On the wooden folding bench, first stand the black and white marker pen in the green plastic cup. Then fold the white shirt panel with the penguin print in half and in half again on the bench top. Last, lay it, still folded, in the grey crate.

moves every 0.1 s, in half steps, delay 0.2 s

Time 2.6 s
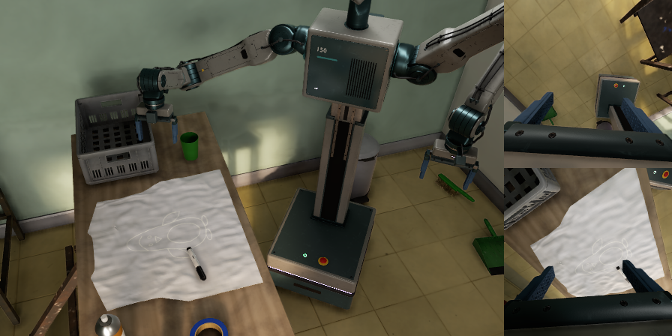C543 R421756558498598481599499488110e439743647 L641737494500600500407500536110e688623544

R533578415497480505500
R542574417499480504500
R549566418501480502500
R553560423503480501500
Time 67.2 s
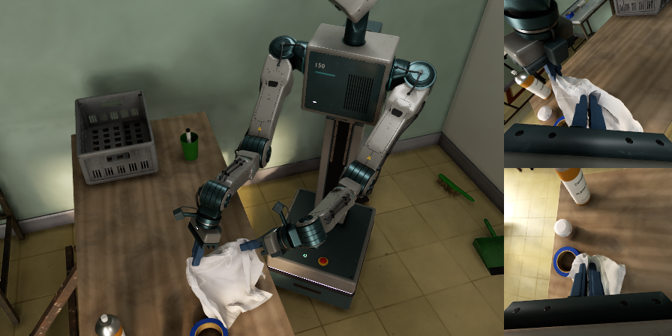C543 R461772446471588462456523587003e504754548 L495767457416552515544549575003e588762524

R500424449478516499500 L508426409470492506500
R501434453480514498500 L506434418472492505500
R502446461485512499500 L505446433476492504500
R500462475489508499500 L506462454484494503500
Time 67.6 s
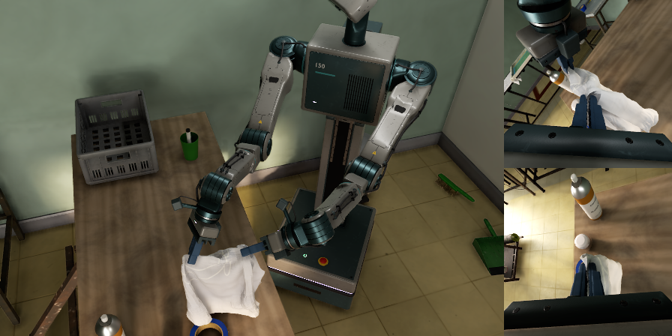C543 R461757437466583455465534587003e505742544 L496753441414551501539564566003e589748515

R502474487494506500500 L504476473490496501500
L503486489
R503492501
hold
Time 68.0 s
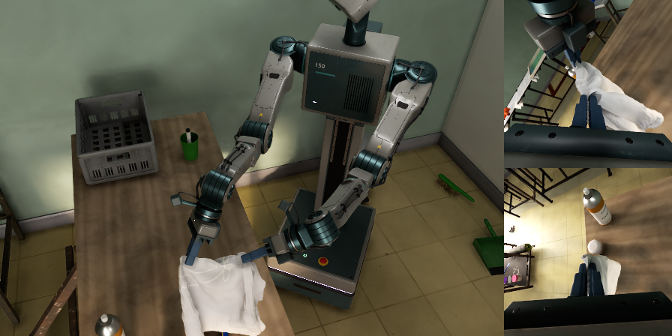C543 R461750431464579451471541587003e505732542 L497745430413549492535572560003e590738511

hold
hold
hold
hold
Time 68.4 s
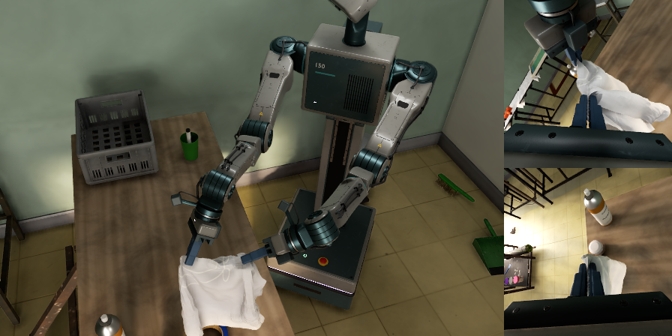C543 R461750430464579451471541587003e505731542 L497745429413549492535572559003e590737511

R502496506 L503496508
hold
hold
hold
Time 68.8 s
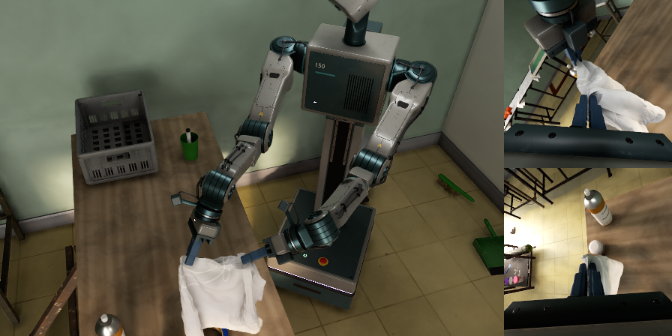C543 R461750430464579451471541587003e505732542 L497745430413549492535572560003e590737511

hold
hold
hold
hold
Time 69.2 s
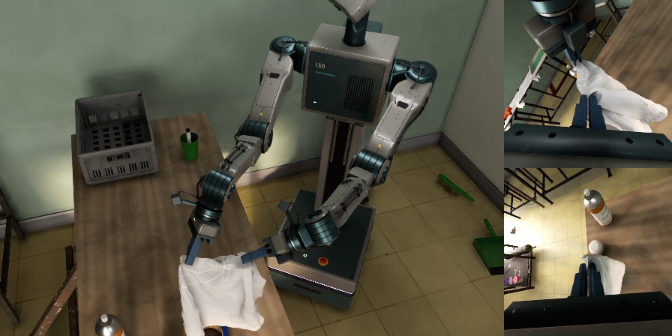C543 R461750430464579451471541587003e505732542 L497745430413549492535572560003e590738511

hold
hold
hold
hold
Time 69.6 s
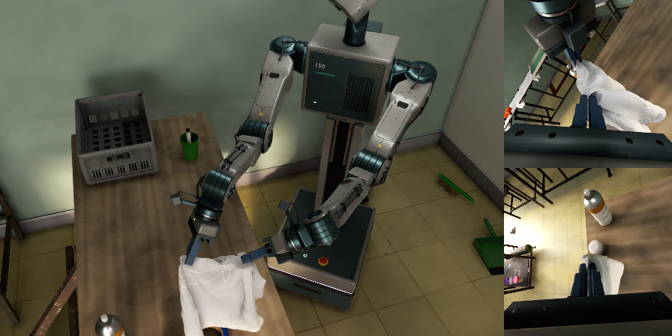C543 R461750430464579451471541587003e505732542 L497745430413549492535572560003e590738511

hold
hold
hold
hold
